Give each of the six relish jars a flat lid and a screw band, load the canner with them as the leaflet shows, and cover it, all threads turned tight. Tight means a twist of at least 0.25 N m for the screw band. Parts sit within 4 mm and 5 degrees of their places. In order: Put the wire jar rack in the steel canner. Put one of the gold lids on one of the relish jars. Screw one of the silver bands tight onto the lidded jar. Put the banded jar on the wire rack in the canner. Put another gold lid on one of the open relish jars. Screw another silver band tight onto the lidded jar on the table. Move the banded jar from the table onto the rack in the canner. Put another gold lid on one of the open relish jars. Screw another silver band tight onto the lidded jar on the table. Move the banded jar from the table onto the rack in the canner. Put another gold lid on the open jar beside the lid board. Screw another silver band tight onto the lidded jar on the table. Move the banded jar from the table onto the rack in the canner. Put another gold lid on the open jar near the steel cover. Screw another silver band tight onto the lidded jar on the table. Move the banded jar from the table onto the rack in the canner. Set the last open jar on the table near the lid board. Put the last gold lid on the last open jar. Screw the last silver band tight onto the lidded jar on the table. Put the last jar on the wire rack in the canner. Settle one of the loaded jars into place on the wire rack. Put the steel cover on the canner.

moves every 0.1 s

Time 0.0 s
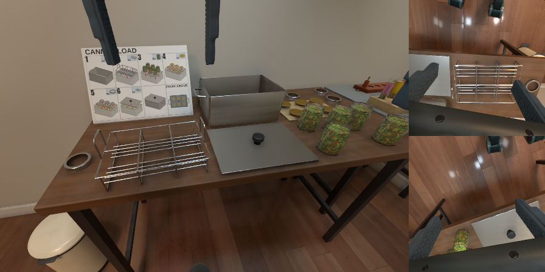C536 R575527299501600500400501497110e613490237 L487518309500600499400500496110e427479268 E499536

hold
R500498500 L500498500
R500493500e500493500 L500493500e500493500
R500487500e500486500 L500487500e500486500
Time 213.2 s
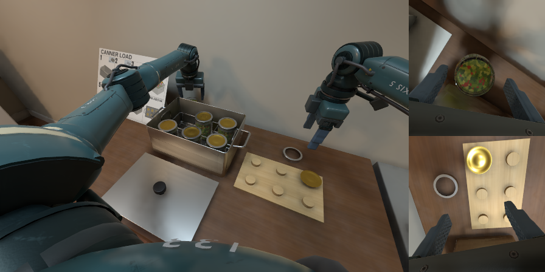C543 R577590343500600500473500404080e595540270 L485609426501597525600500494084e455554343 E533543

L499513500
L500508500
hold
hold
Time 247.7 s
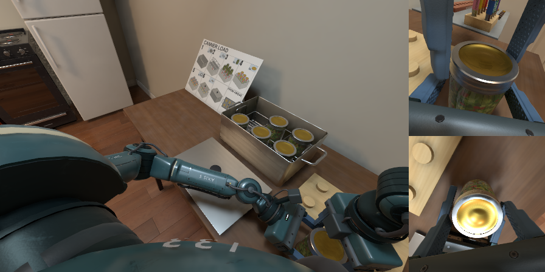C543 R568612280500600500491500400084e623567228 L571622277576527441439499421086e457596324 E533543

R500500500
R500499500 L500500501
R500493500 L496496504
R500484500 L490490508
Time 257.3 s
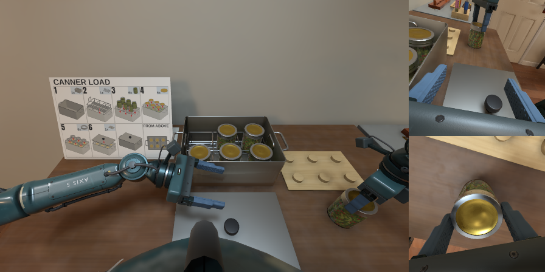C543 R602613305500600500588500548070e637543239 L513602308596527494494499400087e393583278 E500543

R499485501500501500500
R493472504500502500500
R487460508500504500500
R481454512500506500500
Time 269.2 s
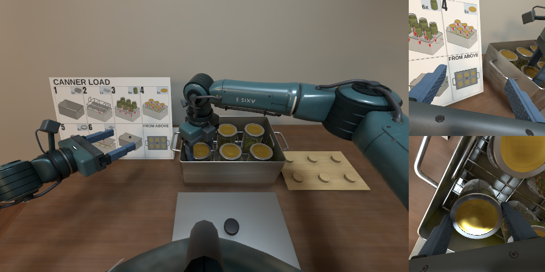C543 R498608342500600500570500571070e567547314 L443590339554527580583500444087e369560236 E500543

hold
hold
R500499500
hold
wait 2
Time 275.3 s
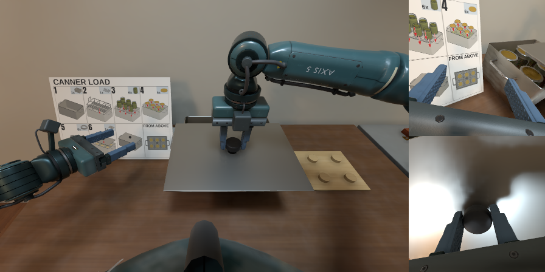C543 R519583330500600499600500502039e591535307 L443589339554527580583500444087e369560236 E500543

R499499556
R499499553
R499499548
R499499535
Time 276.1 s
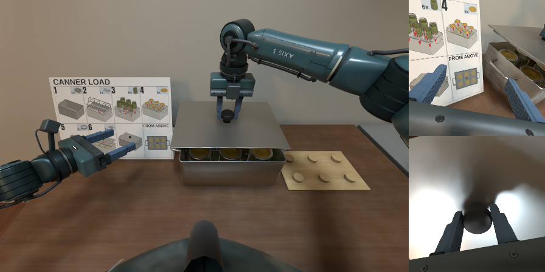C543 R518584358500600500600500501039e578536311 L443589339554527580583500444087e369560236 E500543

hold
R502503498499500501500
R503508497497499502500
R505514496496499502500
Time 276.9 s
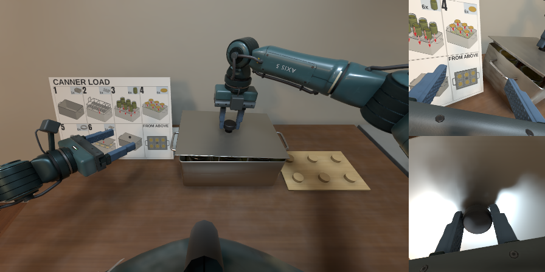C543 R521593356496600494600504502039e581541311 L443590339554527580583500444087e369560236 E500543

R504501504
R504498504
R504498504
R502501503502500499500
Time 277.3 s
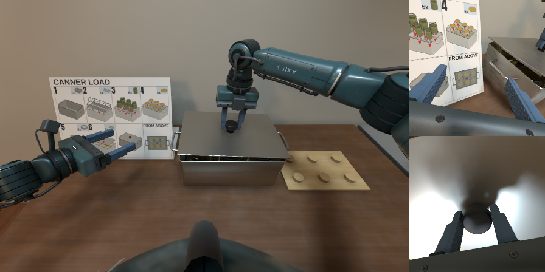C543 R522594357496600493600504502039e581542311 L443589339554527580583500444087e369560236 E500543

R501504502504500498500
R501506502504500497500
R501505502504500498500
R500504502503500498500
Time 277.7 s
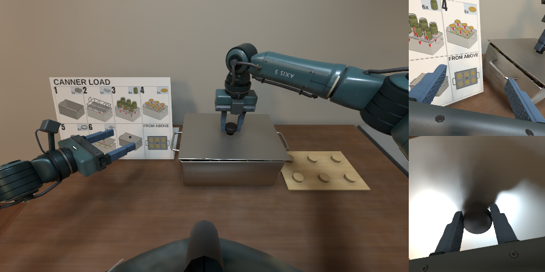C543 R522596357499600498600501502039e582542311 L443589339554527580583500444087e369560237 E500543

R499504501502500499500
R499503500
R499501500
hold
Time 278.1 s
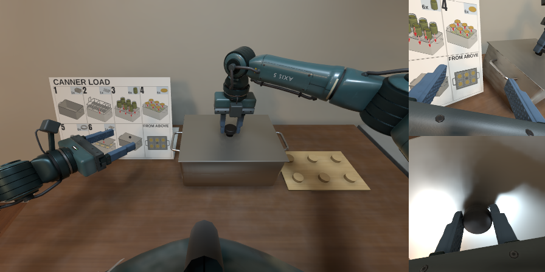C543 R522597357500600500600500502039e581542311 L443589339554527580583500444087e369560236 E500543

hold
R499502500500500501526
hold
hold
hold
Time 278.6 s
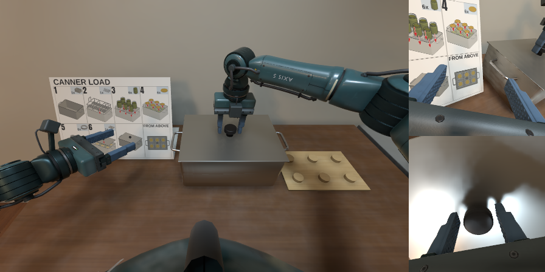C543 R521598357500600500600500502058e582543311 L443590339554527580583500444087e369560236 E500543

hold
hold
R500497500
R500490500
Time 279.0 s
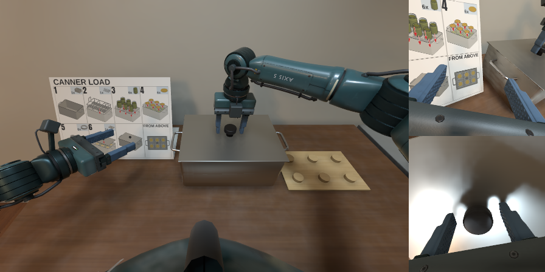C543 R521597357500600500600500502065e582543311 L443590339554527580583500444087e369560236 E500543

R502479493
R505470482500500500503
R510470467500500500508
R514477453e533486485
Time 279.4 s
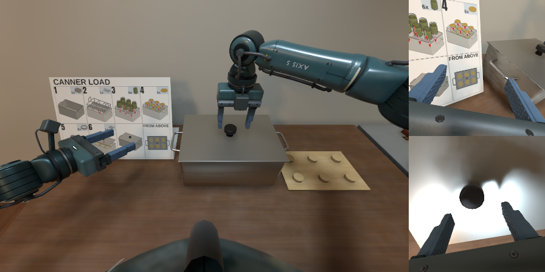C543 R524587349499600500600501502073e588538309 L443590339554527580583500444087e369560236 E500543

R517483444500500499505e537489481
R518485441e534491480
R518485440499500500506e531492479
R518485440
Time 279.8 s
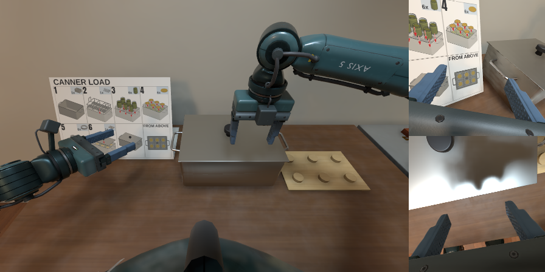C543 R531580325500600501600500502084e603533300 L443590339554527580583500444087e369560236 E500543

R517486443499500499504
R515487447
R512489458
R509493472
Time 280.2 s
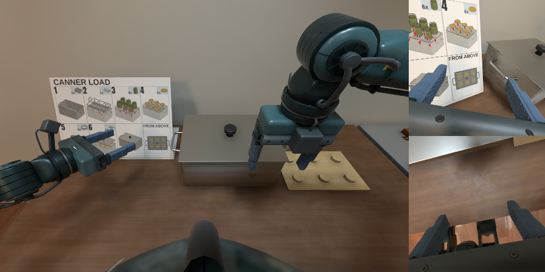C543 R538574304500600501600500502088e612531292 L443590339554527580583500444087e369560236 E500543

R505496484
hold
hold
hold
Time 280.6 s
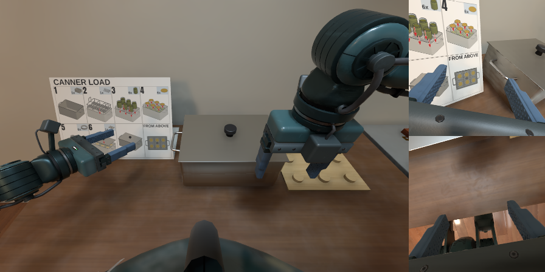C543 R539573299500600501600500502088e613530291 L443590339554527580583500444087e369560236 E500543

hold
hold
hold
hold
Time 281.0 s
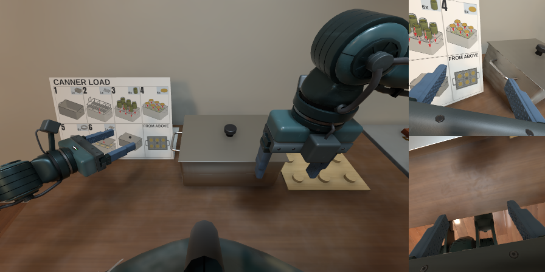C543 R539573300500600500600500502088e613530291 L443590339554527580583500444087e369560236 E500543

hold
hold
hold
hold
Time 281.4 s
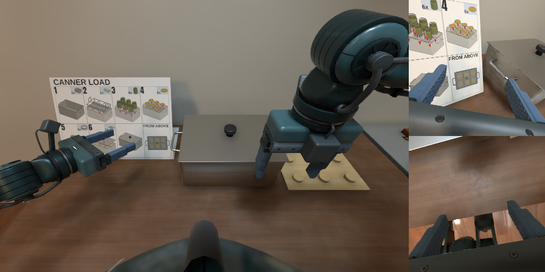C543 R539573300500600500600500502088e613530291 L443590339554527580583500444087e369560236 E500543

done
